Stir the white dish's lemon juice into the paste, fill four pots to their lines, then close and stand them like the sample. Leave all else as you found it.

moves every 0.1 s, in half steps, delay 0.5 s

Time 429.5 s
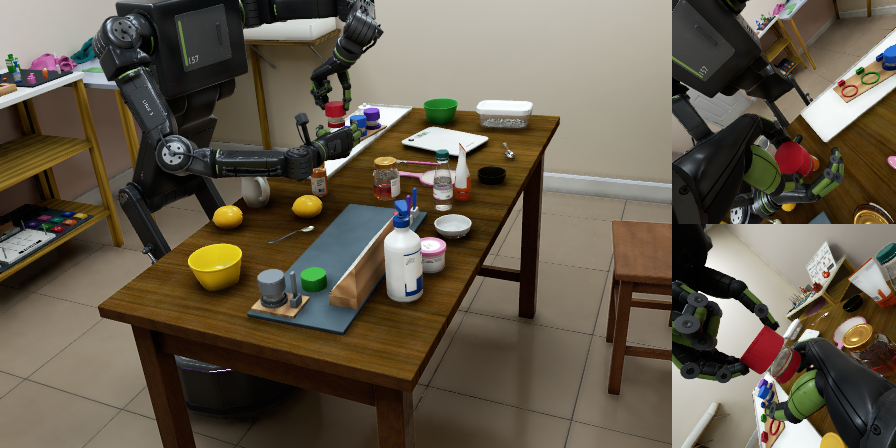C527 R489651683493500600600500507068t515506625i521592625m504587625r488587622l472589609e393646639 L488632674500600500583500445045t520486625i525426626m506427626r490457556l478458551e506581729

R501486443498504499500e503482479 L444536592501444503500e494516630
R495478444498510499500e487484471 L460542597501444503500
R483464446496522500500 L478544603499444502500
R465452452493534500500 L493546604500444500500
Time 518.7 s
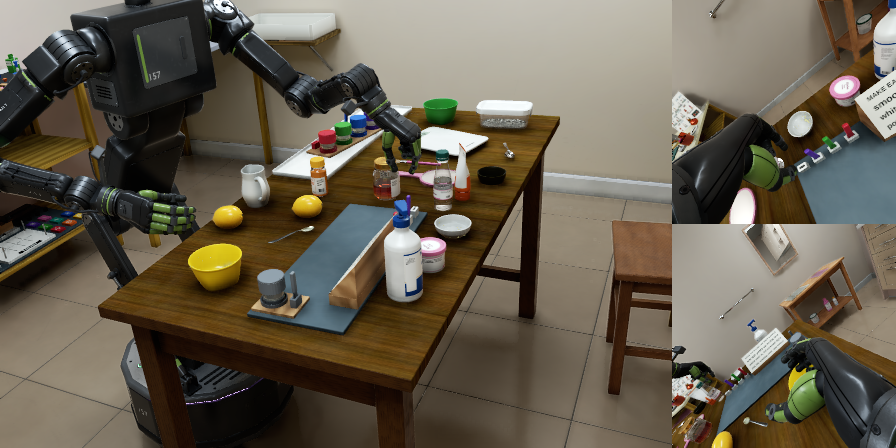C527 R407654582588526540541500409066t515506624i521587625m504587625r488587622l473588610e285626607 L528658618501600502409500542014t515474624i515432626m506457574r490460566l478461560e470632694

L501500503
hold
hold
hold
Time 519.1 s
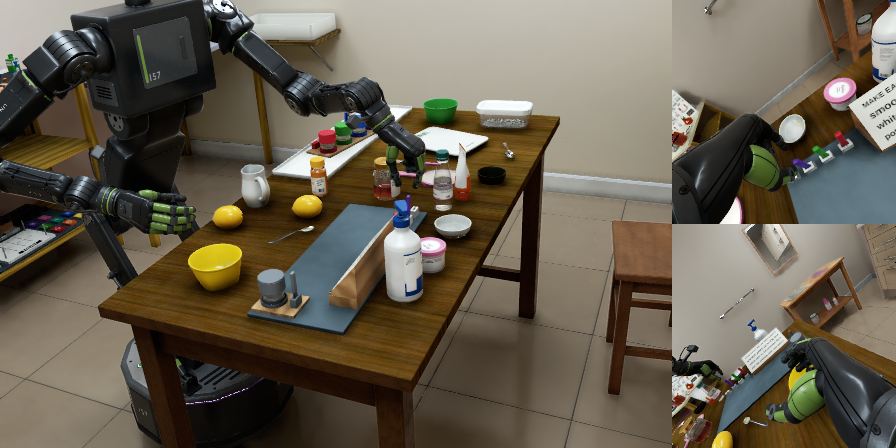C527 R407654583588526540541500409066t515506624i521587625m504587625r488587622l473588610e285626607 L529664613500600501409500542014t515474624i515432626m506457574r490460566l478461560e470630689

hold
L500498504
L498498508
hold
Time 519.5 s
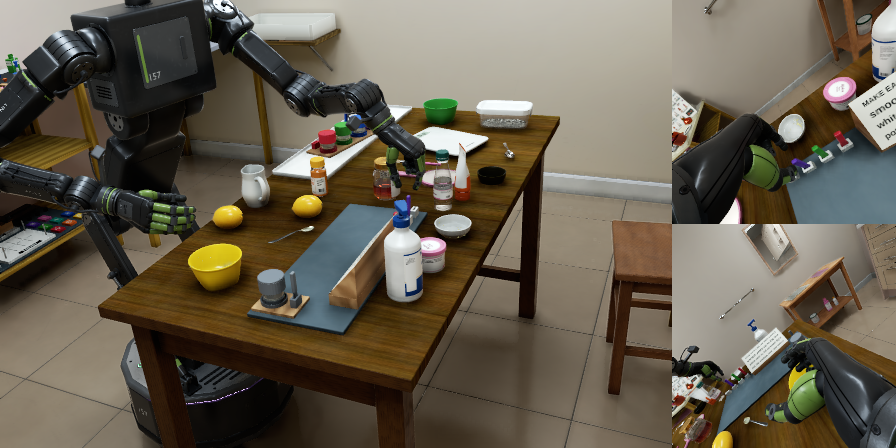C527 R407654582588526540541500409066t515506624i521587625m504587625r488587622l473588610e285626607 L529664613500600500409500542014t515474624i515432626m506457574r490460566l478461560e470630690

hold
hold
hold
Le491506492
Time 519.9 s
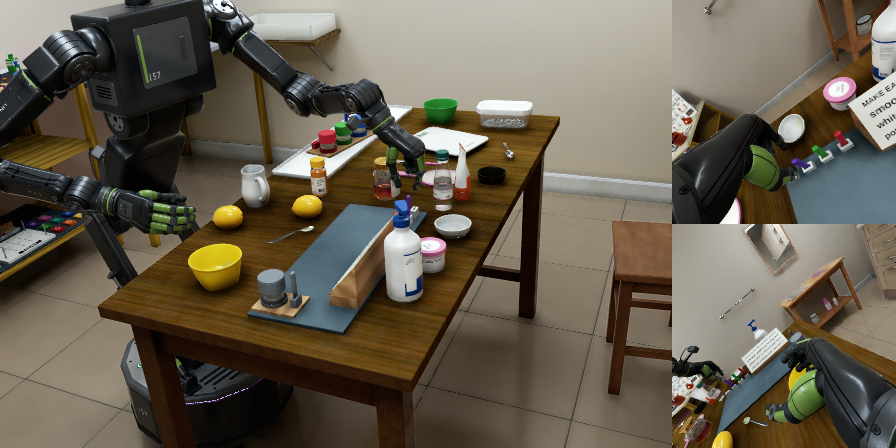C527 R407654582588526540541500409066t515506624i521587625m504587625r488587622l473588610e285626607 L529664614500600500409500542014t515474624i515432626m506457574r490460566l478461560e470630690

Le480512484
L499498502e474512480
Le476510482
hold
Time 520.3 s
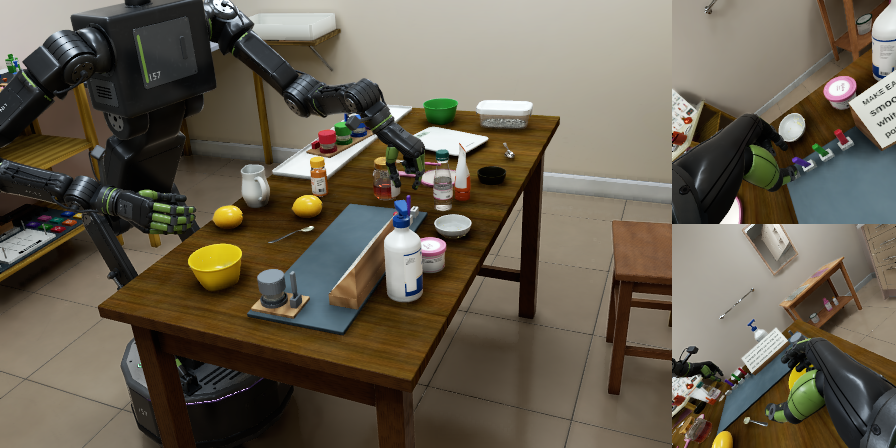C527 R407654582588526540541500409066t515506624i521587625m504587625r488587622l473588610e285626607 L529664614500600500409500542014t515474624i515432626m506457574r490460566l478461560e470631690

hold
hold
hold
hold
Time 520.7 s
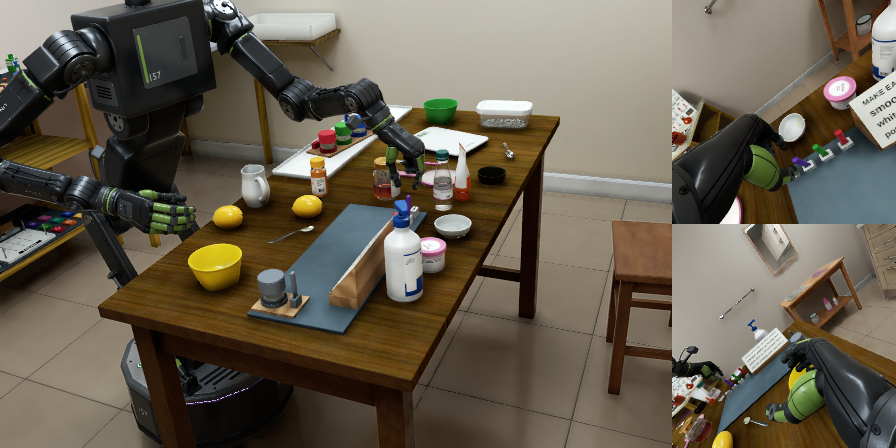C527 R407653583588526540541500409066t515506624i521587625m504587625r488587622l473588610e285626607 L529664614500600500409500542014t515474624i515432626m506457574r490460566l478461560e466632688

hold
L502504504t500499500i500501500
L504510505
L503518506
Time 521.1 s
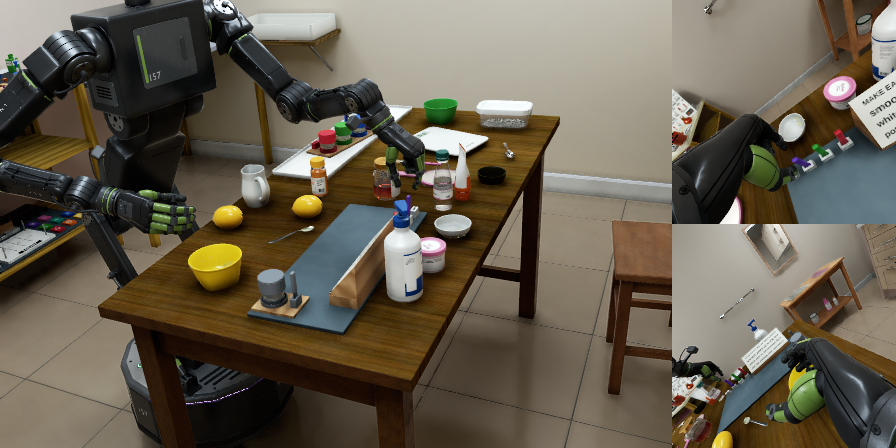C527 R407654583588526540541500409066t515506624i521587625m504587625r488587622l473588610e285626607 L529664614500600500409500542014t515474624i515432626m506457574r490460566l478461560e465633686

L501522505
L501522505
L501520503
L499518502
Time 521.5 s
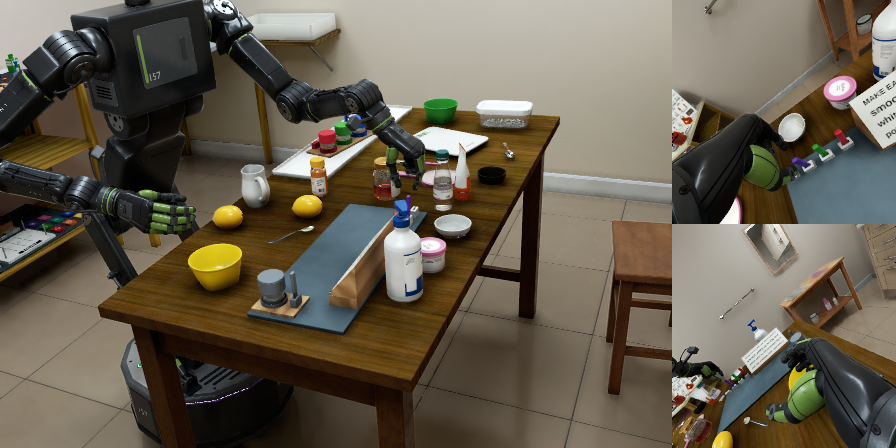C527 R407654582588526540541500409066t515506624i521587625m504587625r488587622l473588610e285626607 L530665614500600500409500542014t515473625i515433626m506457574r490460566l478461560e465633686

L499516502
hold
hold
hold
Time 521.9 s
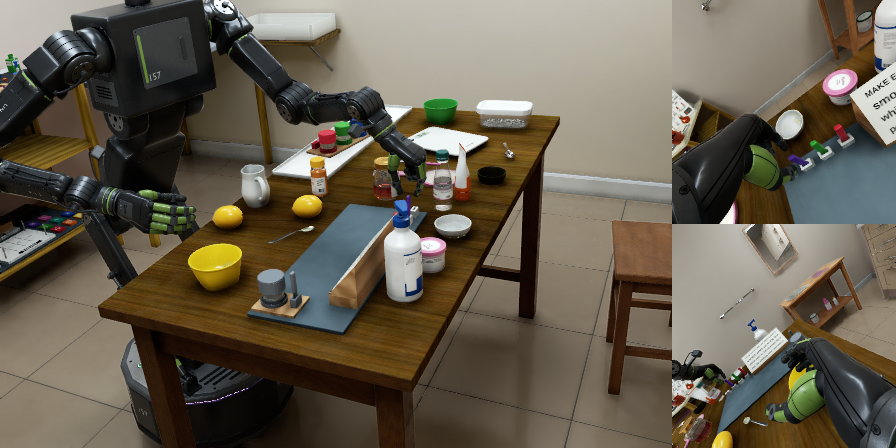C527 R407654582588526540541500409066t515506624i521587625m504587625r488587622l473588610e285626607 L530670615500600500409500542013t515473625i515433626m506457574r490460566l478461560e464634687

Lt500495500i500506500
hold
Lt500495500i501507500
Lt500495500i501507500
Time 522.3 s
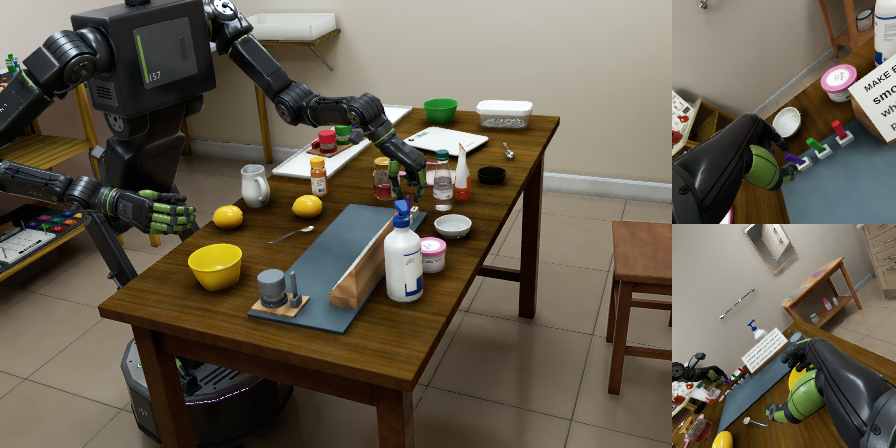C527 R407654582588526540541500409066t515506624i521587625m504587625r488587622l473588610e285626607 L530673615500600500409500542013t515473625i515433626m506457574r490460566l478461560e464635687

Lt500495500i501507500
Lt500495500i501507500
Lt500495500i501506499
Lt500495498i501507497r500500499
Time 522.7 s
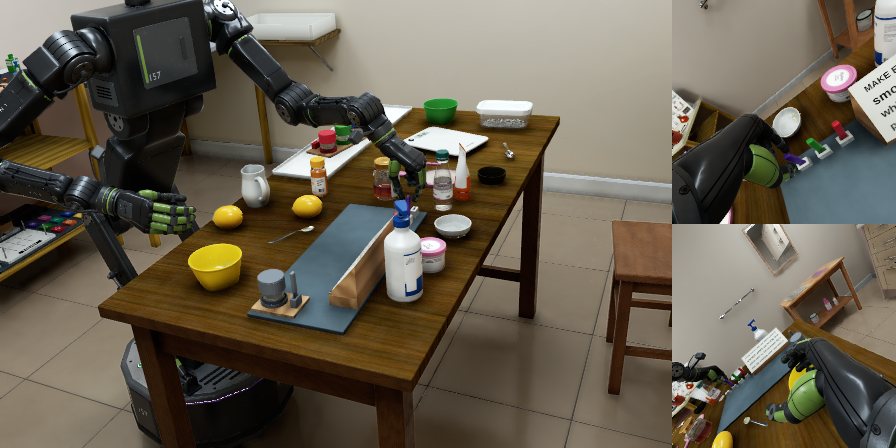C527 R407654582588526540541500409066t515506624i521587625m504587625r488587622l473588610e285626607 L530673615500600500409500542006t515469625i515438626m506457574r490460566l478461560e464635687

Lt501489496i502511495m500500497r500500497l501500498
Lt502485494i503515494
Lm500500497r500500497l501500497
Lm500500497r500500497
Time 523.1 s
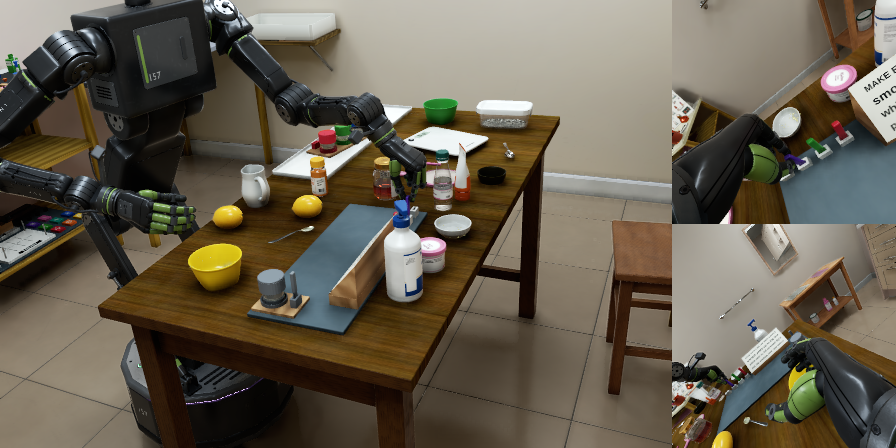C527 R407654582588526540541500409066t515506624i521587625m504587625r488587622l473588610e285626607 L530673615500600500409500542000t515465625i516444627m506457574r490460566l478461560e464635687

Li500515494m500500497r500500497l501500497
Lm500500497r500500497
hold
L499494502m500500497r500500497l500500498
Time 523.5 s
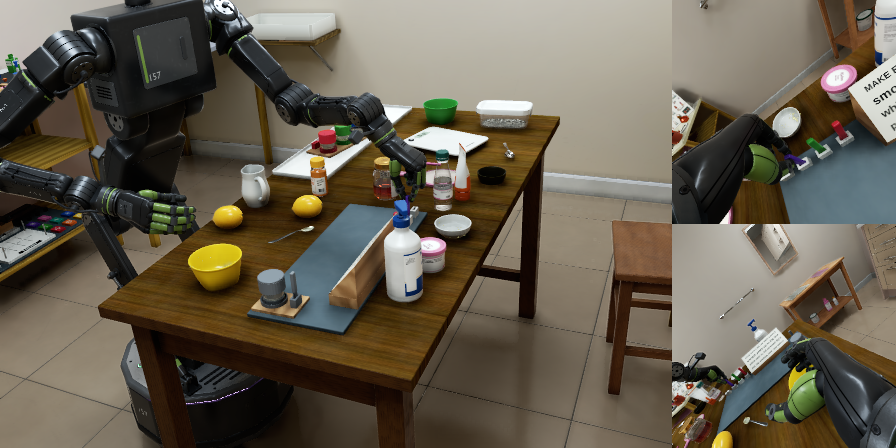C527 R407654582588526540541500409066t515506624i521587625m504587625r488587622l473588610e285626607 L530673615500600500409500542000t515463624i518446626m506457572r490460564l479461558e464635687

L499486502
L499474502m500500497r499499498l500499498
L501464503
L501454505
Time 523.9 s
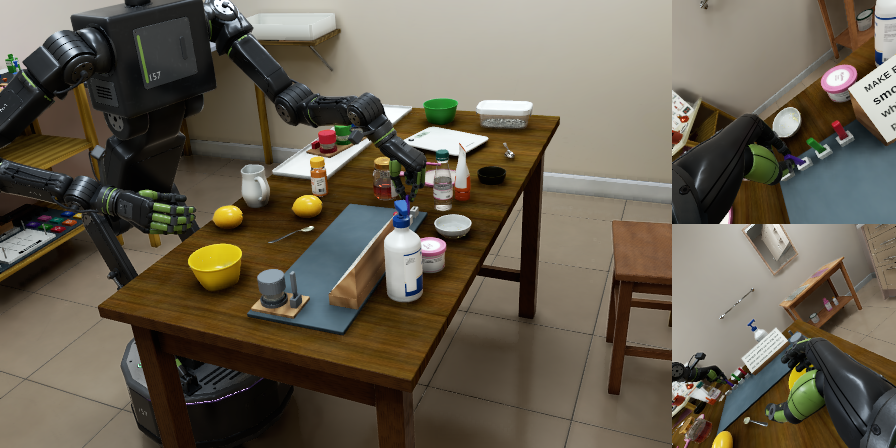C527 R407654582588526540541500409066t515506624i521587625m504587625r488587622l473588610e285626607 L530673615500600500409500541000t515464624i516446626m506457568r491460560l480461555e464635687

L504448509m500499498r500499499l500499499e522484510
L508446523e534482529
L512446544e537486547
L514454568500502500500m500499499r500499499l500499499e529500561
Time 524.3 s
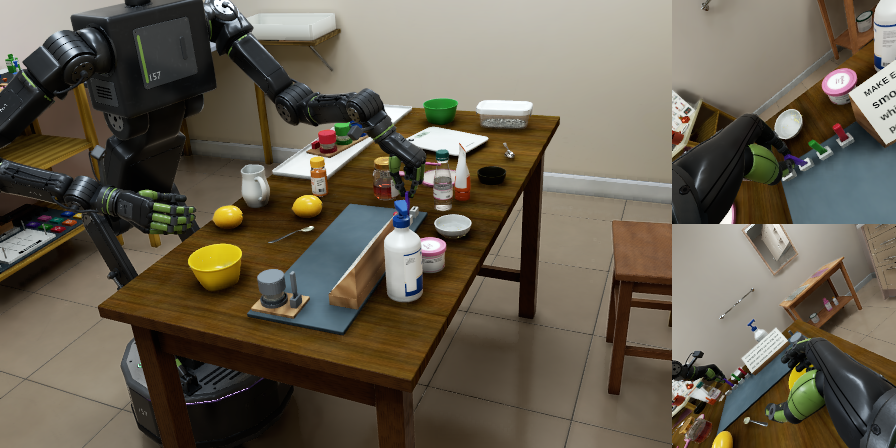C527 R407654582588526540541500409066t515506624i521587625m504587625r488587622l473588610e285626607 L530669615500600500409500542000t515464624i516446626m506457565r490459558l479460552e464634687

L518464593500504500500
L516480611500506500500
L516488620
L516494625499504502500
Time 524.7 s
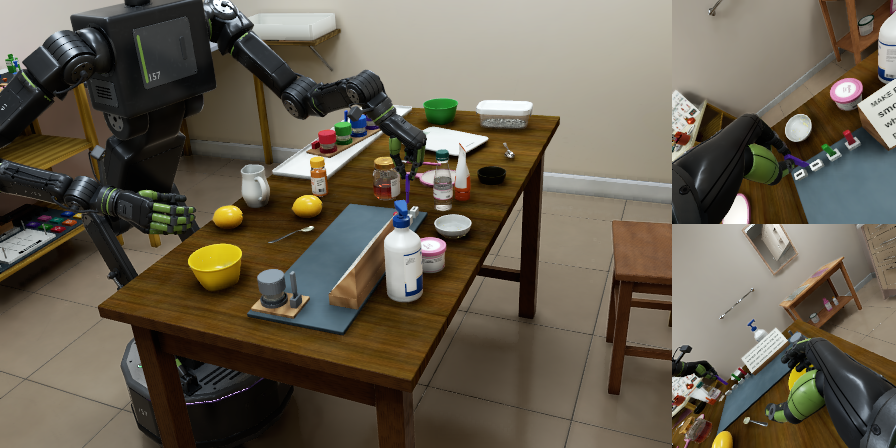C527 R407654582588526540541500409066t515506624i521587625m504587625r488587622l473588610e285626607 L531659618500600500409500542000t515464624i516446626m506456563r490459557l479459551e469632690

L517496626499506502500
L517498626
L516498625500504500500
L515496626498504499500
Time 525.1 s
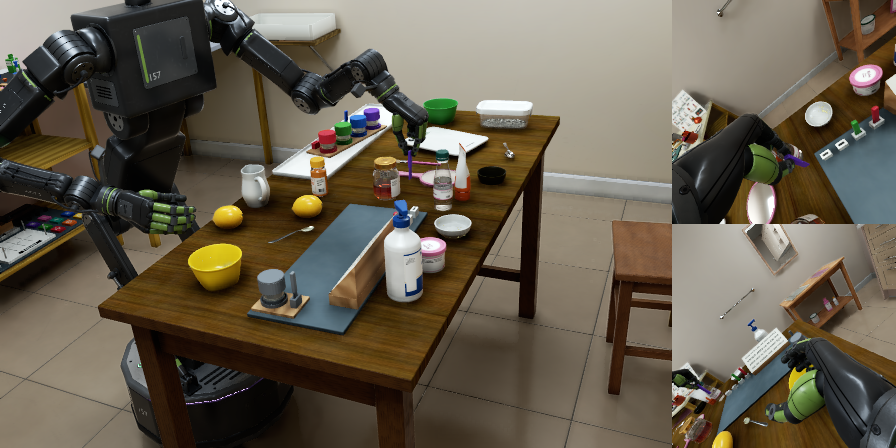C527 R407653583588526540541500409066t515506624i521587625m504587625r488587622l473588610e285626607 L534652638501600500410501544000t515464624i516446626m507455562r490458556l478458551e473634705

L516494625498504499500
L514496624500504500500
L514496624500504500500
L509496623500504500500
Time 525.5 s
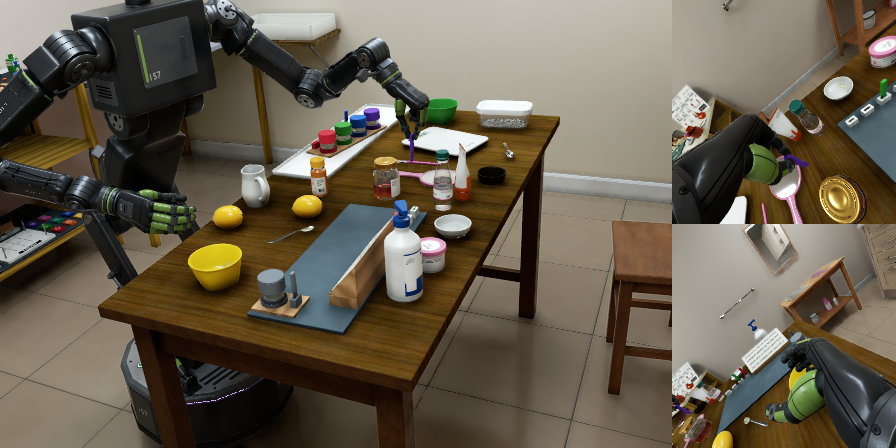C527 R408653583588526540541500409066t515506624i521587625m504587625r488587622l473588610e285626607 L538652665501600499412501547000t515464624i516446626m507455562r490458556l478458551e473637727

L501496623500504500500
L488496620500504500500
L476496618500504500500
L467496617501504498500e441506547
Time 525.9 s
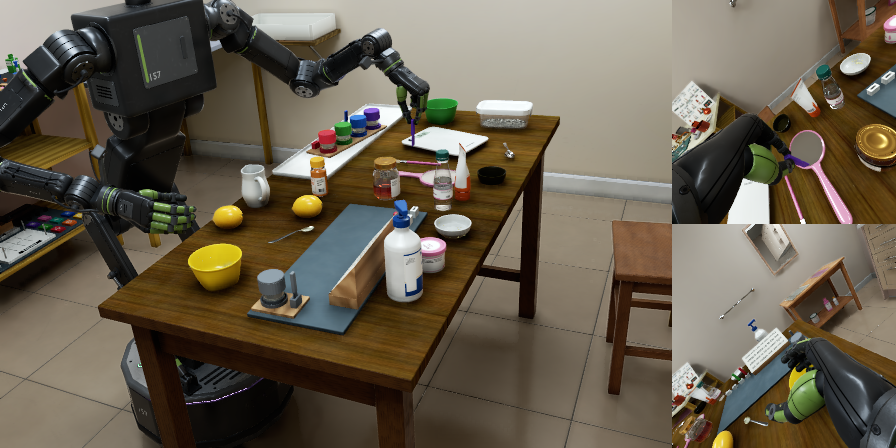C527 R408653583588526540541500409066t515506624i521587625m504587625r488587622l473588610e285626607 L541651692502600499413502550000t515464624i516446626m507455562r490458556l478458551e469635748

L460496618500504500500e437512537
L456496616500504500500
L454496615502506501500
L456498616
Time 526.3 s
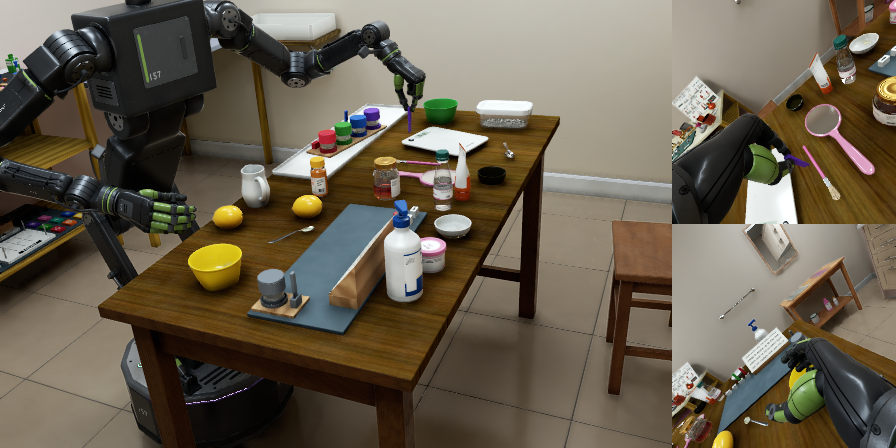C527 R408653583588526540541500409066t515506624i521587625m504587625r488587622l473588610e285626607 L541651718502600498415503553000t515464624i516446626m507455562r490458556l478458551e460631765

L456498616500504500500
L455498617500504500500
L456496616500504500500t503485495i502514495r499499500
L455498613500504500500
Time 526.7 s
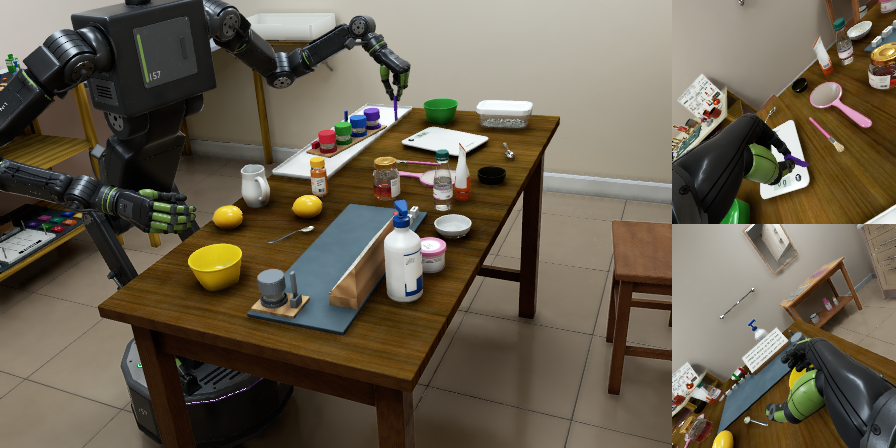C527 R407653583588526540541500409066t515506624i521587625m504587625r488587622l473588610e285626607 L532650744503600498417504556000t515464624i516446626m507455562r490458556l478458551e447633774

L455500613502504501500
L458510605502504501500
L460522593500504500500
L467536573500504500500
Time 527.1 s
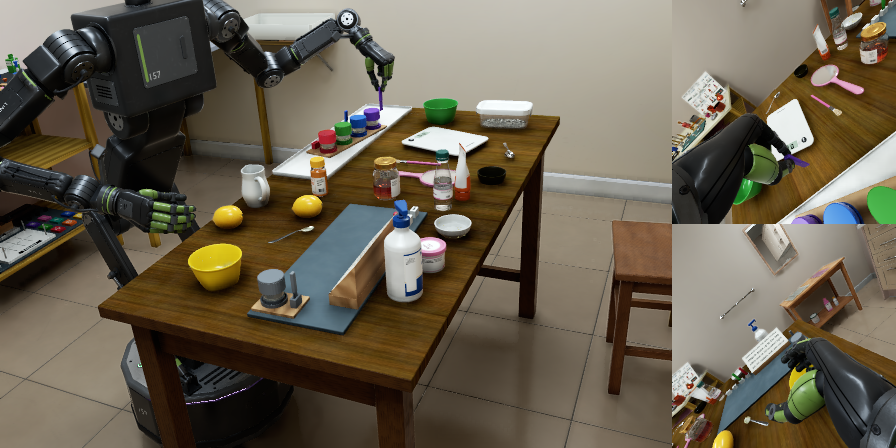C527 R407653583588526540541500409066t515506624i521587625m504587625r488587622l473588610e285626607 L522650769504600498419504558000t515464624i516446626m507455562r490458556l478458551e436633779

L475548548
L485546526
L493536508
L498520499
